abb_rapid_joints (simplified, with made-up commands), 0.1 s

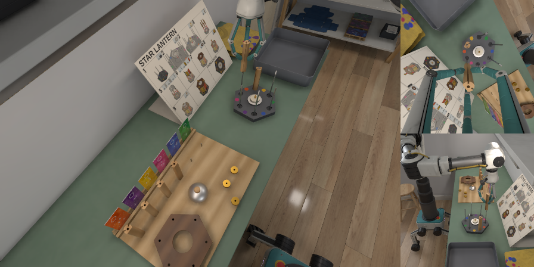R joints 85 73 -76 75 -93 97 71, 526 -517 213, 0 2 -100, -36 93 2, 17, tips 0 -13 200, 13 8 200, -13 8 199. Torso joints 370. Base. Camera 312 67 706, 33 -41 -85, -86 -51 -8
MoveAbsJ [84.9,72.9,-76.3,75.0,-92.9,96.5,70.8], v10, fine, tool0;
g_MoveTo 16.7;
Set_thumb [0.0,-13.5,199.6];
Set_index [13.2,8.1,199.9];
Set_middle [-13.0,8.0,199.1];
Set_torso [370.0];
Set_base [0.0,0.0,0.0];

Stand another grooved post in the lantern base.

MoveAbsJ [84.5,72.8,-76.5,74.9,-92.9,96.1,70.7], v20, fine, tool0;
g_MoveTo 1.4;
Set_thumb [0.0,-1.9,196.1];
Set_index [-2.9,-1.9,193.8];
Set_middle [1.2,-0.1,193.9];
